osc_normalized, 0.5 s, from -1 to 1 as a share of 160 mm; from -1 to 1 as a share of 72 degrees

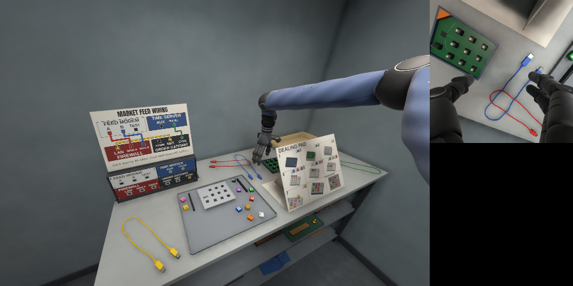R 930 -197 99, 1 -1 -100, -79 61 -1, 111, tips 0 -68 177, 15 65 178, -15 65 178. Base. Camera 149 6 594, 88 11 -46, 12 -99 0

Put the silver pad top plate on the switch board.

[-0.518, 0.619, 0.002, 0.005, 0.002, 0.329, -0.41, 0.000, 0.008, 0.000, 0.000, -0.005, 0.000, 0.000, -0.004, -0.001, 0.000, 0.000, 0.000]
